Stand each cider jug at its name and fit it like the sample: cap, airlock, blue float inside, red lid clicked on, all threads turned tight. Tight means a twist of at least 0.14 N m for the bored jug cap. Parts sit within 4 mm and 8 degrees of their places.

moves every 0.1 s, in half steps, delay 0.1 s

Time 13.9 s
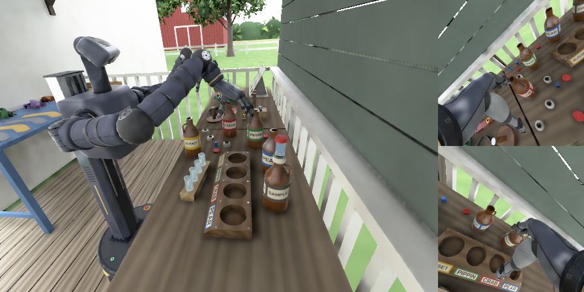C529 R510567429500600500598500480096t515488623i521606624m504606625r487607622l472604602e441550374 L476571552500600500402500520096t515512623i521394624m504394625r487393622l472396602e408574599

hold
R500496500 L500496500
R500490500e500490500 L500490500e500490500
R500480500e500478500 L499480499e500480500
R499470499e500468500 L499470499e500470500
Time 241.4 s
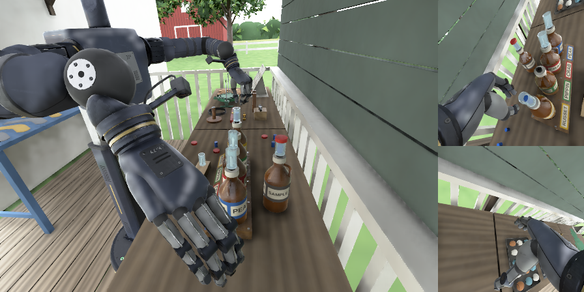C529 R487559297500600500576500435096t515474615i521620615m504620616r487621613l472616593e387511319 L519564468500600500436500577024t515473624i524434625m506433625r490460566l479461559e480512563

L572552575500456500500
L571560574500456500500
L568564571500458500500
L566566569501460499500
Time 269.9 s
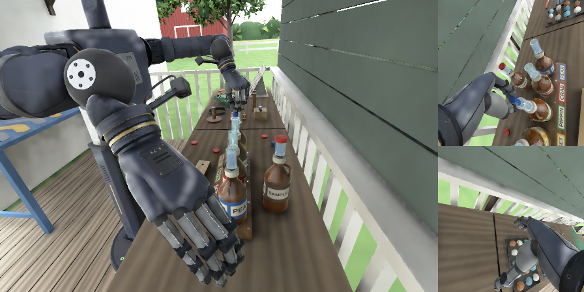C529 R487559297500600500576500435096t515474615i521620615m504620616r487621613l472616593e387511319 L511561433500600500444500583012t515467624i524440626m506438625r490459561l479460555e499510535

L501500501497500503500
L500502503494500503500
L500504503493500504500t502497499r499500499
L500506503493500504500
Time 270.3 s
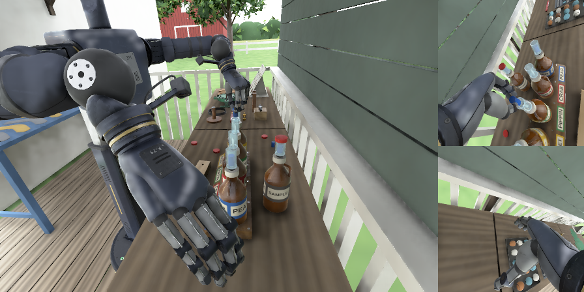C529 R487559297500600500576500435096t515474615i521620615m504620616r487621613l472616593e387511319 L511561433498600497445501583012t515467624i524440626m506438625r490459561l479460555e499511536

L500508503494500503500
L500512503494500503500
L500516500
L500520500
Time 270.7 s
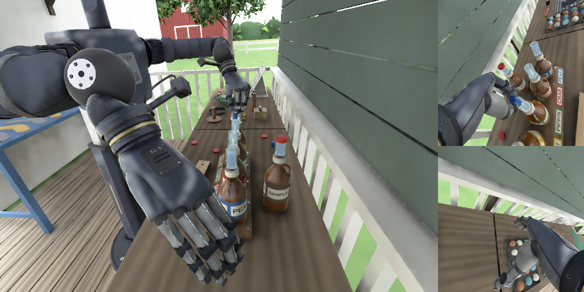C529 R487559297500600500576500435096t515474615i521620615m504620616r487621613l472616593e387511319 L511564434496600493444504583013t516467624i524440626m506439625r490459561l479460555e498513538

L500520500
L500516500
L500508500
Lt500497500m499500500
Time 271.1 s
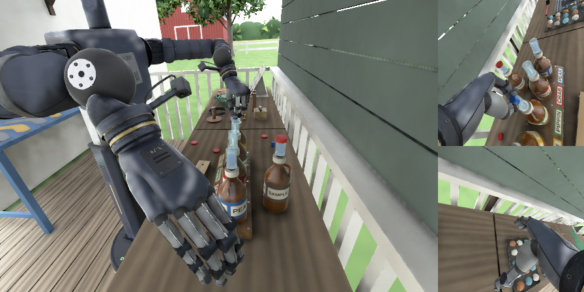C529 R487559297500600500576500435096t515474615i521620615m504620616r487621613l472616593e387511319 L511567434496600493444504583013t516467624i524440626m506439625r490459561l479460555e498515538

Lt500499500i500501500m499500500
Lt500501500i500499500m500499500
Lt500502500i500498500m501498500
Lt500503500i500497500m501497500
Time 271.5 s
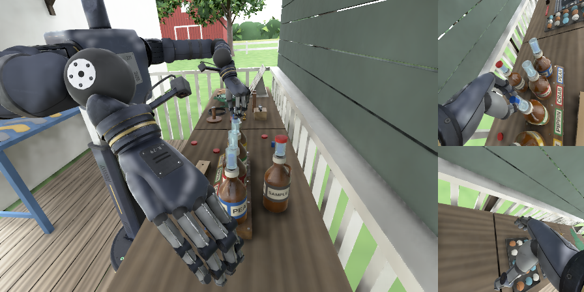C529 R487559297500600500576500435096t515474615i521620615m504620616r487621613l472616593e387511319 L511567434496600493444504583014t515468624i524439626m506438625r490459561l479460555e498516538

hold
Lt500501500i500497500r500500502l500500501
Lr500501503l500501503
Lr500501504
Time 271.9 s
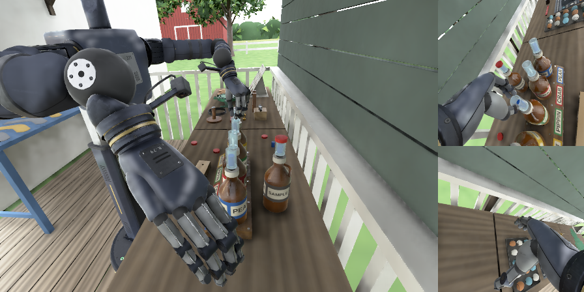C529 R487559297500600500576500435096t515474615i521620615m504620616r487621613l472616593e387511319 L511567434496600493444504583020t515471624i524436626m506436625r490459562l478460556e498516538

Lr500500502l501501503
Lr500500502
hold
Lt500501500
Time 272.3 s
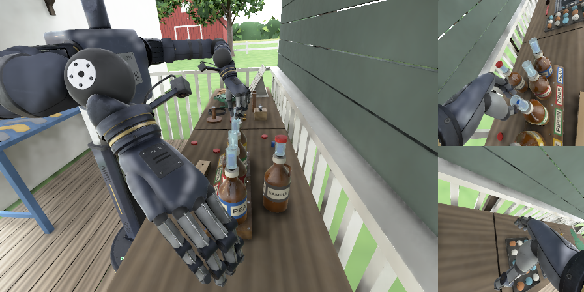C529 R487559297500600500576500435096t515474615i521620615m504620616r487621613l472616593e387511319 L511567434496600493444504583020t515471624i524435626m506436625r490460565l479461559e498516538

hold
hold
L500486500
L500472500
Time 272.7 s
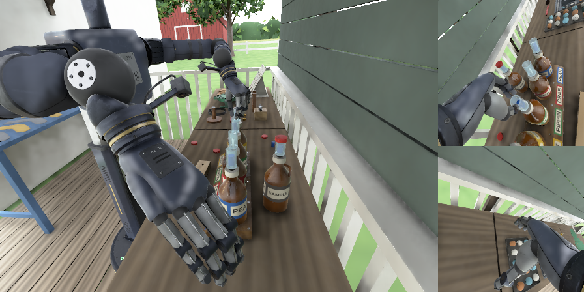C529 R487559297500600500576500435096t515474615i521620615m504620616r487621613l472616593e387511319 L511567434496600493444504583021t515472624i524435626m506436625r490460566l479461559e498516538

L500468500
L499472501
L500484500e501486501
L500494500
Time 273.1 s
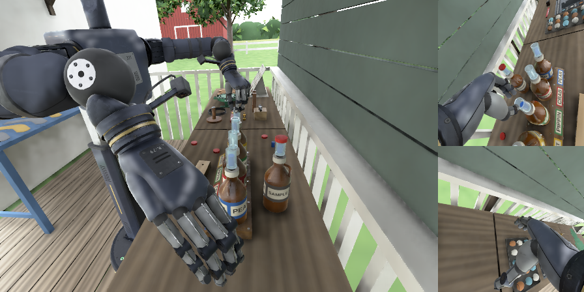C529 R487559297500600500576500435096t515474615i521620615m504620616r487621613l472616593e387511319 L511561434496600493444504583021t515472624i524435626m506436625r490460566l479461559e498513539

hold
hold
hold
Lt506497500i501494501m500498501
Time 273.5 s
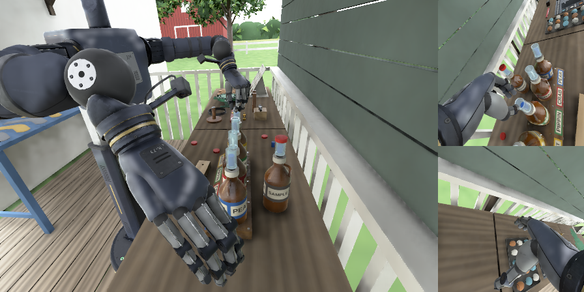C529 R487559297500600500576500435096t515474615i521620615m504620616r487621613l472616593e387511319 L511561434496600493444504583021t515472624i524435626m506436625r490460566l479461559e498512539

Lt529485497i502478501m500483504r500501508l500500502
Lt546466484i503449492m500451502r498489537l499500516
Lt544450468i502437478m499434490r494445553l492476541
Lt518444457i501448472m498437477r493401526l482433535
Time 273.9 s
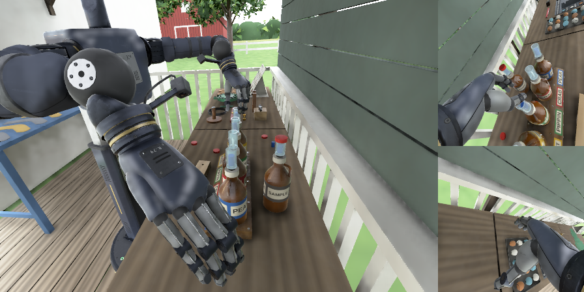C529 R487559297500600500576500435096t515474615i521620615m504620616r487621613l472616593e387511319 L511561434496600493444504583035t554450617i527398624m507402630r489458591l478462570e498512539

Lt496456463i500472478m498463479r495412497l480421508
Lt490477481i499492493m499485489l487448491
Li498504504m499494494l496480488
Lt497508507i492527521m499522513r500505504l499498498
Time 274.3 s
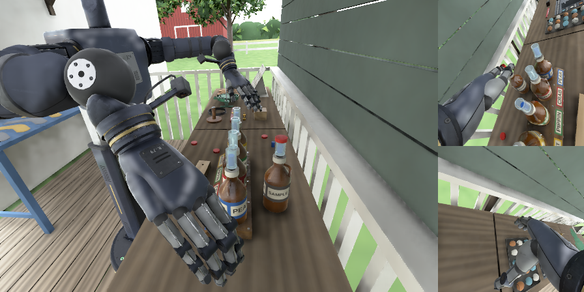C529 R487559297500600500576500435096t515474615i521620615m504620616r487621613l472616593e387511319 L511561434496600493444504583028t561399576i526359600m505353608r483361604l459384592e498512539

Lt492522513i491558528m499570515r502546518l503523512
Lt481536511i493578518m501598482r505588498l513563505
Lt469544499i498562506m502576454r507585460l518573477
Lt472536493i500533498m502533455r506549446l513550458
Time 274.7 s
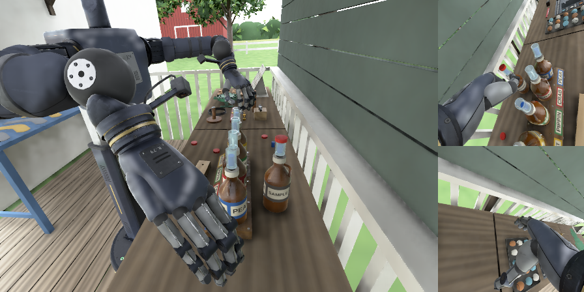C529 R487559297500600500576500435096t515474615i521620615m504620616r487621613l472616593e387511319 L511561434496600493444504583000t546426589i516428629m505441609r485432614l468429603e498512539

Lt482522495i500510498l508516468
Lt493508497m501501494l503502488
Lt496502497i500504499m500500498l501500495
Lt497501498i501504499l500500496
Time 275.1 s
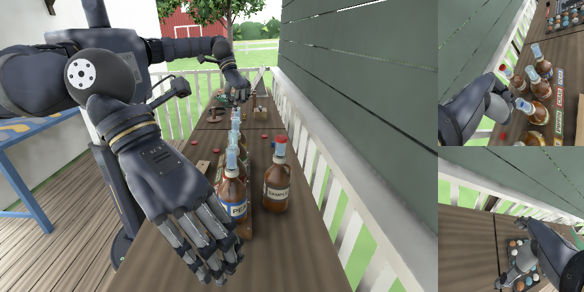C529 R487559297500600500576500435096t515474615i521620615m504620616r487621613l472616593e387511319 L511561434496600493444504583000t524454582i517449626m506456575r490460566l478462564e498512539

L500498500496500498500t499501499m500500499
L499492501492502497500t499501499
L498494504488502492500
L500502503483500491500
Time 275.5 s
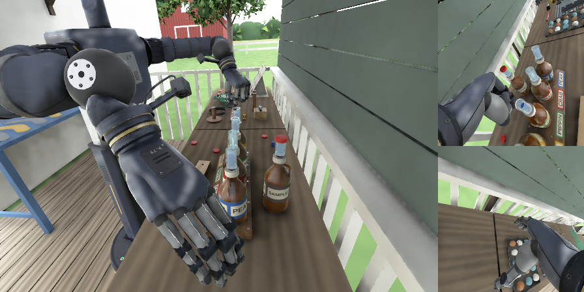C529 R487559297500600500576500435096t515474615i521620615m504620616r487621613l472616593e387511319 L511560434498599488445508583000t521456580i518452625m506456574r490460566l478462560e497512540

L500512503481498491500
L500520503481500488500
L497532503482500489500
L496548504485500492500
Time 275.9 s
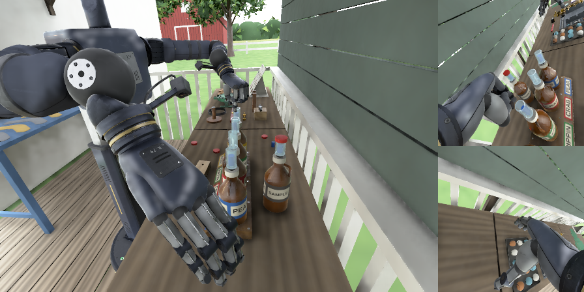C529 R487559297500600500576500435096t515474615i521620615m504620616r487621613l472616593e387511319 L511563434506597475446524581000t521456580i518452625m506456574r490460566l478462560e494517546

L496550501489500494500
L497538500493500495500
L499526501
L499516501499500499500
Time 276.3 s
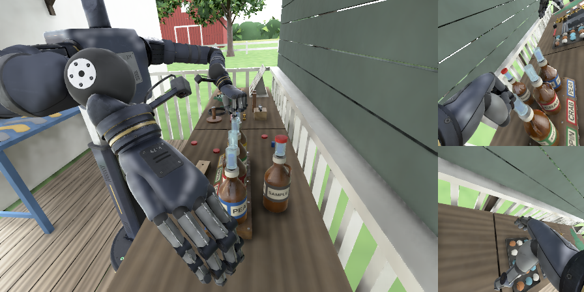C529 R487559297500600500576500435096t515474615i521620615m504620616r487621613l472616593e387511319 L510572434510594468447532579000t521456580i518452625m506456574r490460566l478462560e491525549

L500508500
hold
Li499500500
L504504499
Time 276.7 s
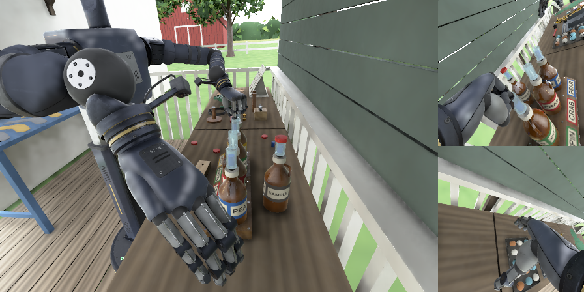C529 R487559297500600500576500435096t515474615i521620615m504620616r487621613l472616593e387511319 L510573434511594467448533578000t521456580i518452625m506456574r490460566l478462560e490527549

L506504500
L506502500
L506502500
hold
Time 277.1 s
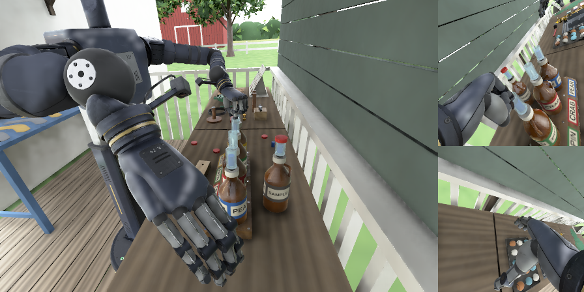C529 R487559297500600500576500435096t515474615i521620615m504620616r487621613l472616593e387511319 L511574434510594467448533578000t521456580i517452625m506456574r490460566l478462560e490527549

L501500501
L500494500
L500484500
L500472500
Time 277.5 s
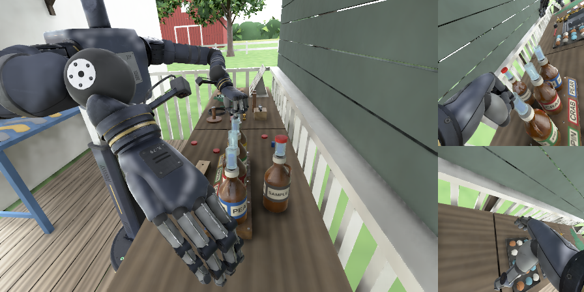C529 R487559297500600500576500435096t515474615i521620615m504620616r487621613l472616593e387511319 L511573434510594467448533579000t521456580i517452625m506456574r490460566l478462560e491526549

L500470500501500501500e506474497
L499474499506500503500
L500484497508500503500
L500494497511500503500
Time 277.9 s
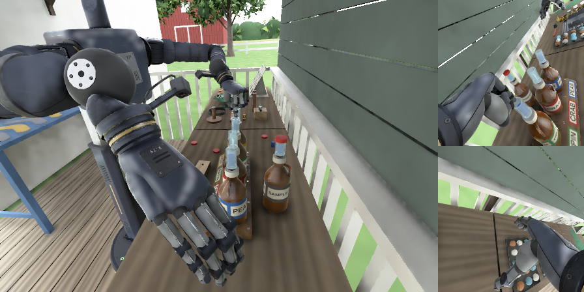C529 R487559297500600500576500435096t515474615i521620615m504620616r487621613l472616593e387511319 L511567434509595470447530579000t521456580i517452625m506456574r490460566l478462560e492522548

L499498499513498505500
L499498499511498503500
L499500499511500503500
L499500499513500505500
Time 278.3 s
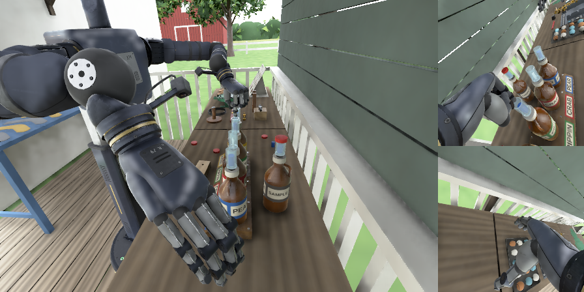C529 R487559297500600500576500435096t515474615i521620615m504620616r487621613l472616593e387511319 L511567433507597478446522581000t521456580i517452625m506456574r490460566l478462560e494519545

L499500499513500505500
L500500497511500503500
L500500497511500503500
L499498499511500503500
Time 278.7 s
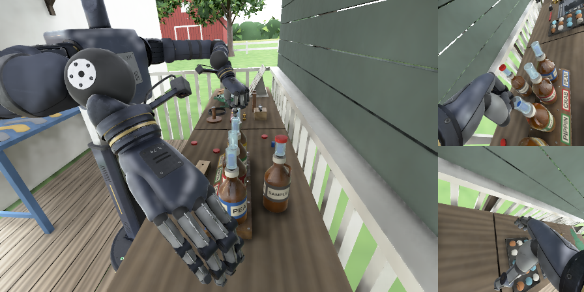C529 R487559297500600500576500435096t515474615i521620615m504620616r487621613l472616593e387511319 L511567433503599487445512583000t521456580i517452625m506456574r490460566l478462560e496517541

L499498499511500503500
L500500497511500503500
L500500497511500503500
L499500499510500502500
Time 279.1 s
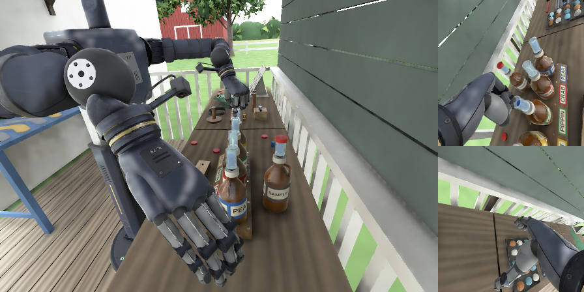C529 R487559297500600500576500435096t515474615i521620615m504620616r487621613l472616593e387511319 L511567433501600496445504583000t521456580i517452625m506456574r490460566l478462560e498514537

L499500499507500502500
hold
hold
L500498500
L500488500
